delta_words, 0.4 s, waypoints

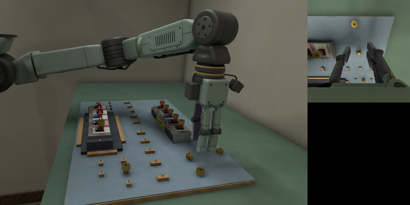R 123 225 462, 0 100 0, 26 0 -97, 45. Base. Camera 292, 1 29 96, 100 -5 0

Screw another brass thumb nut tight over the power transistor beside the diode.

R right 2 down 6 away 8 ccw 7 close 40 B500500500
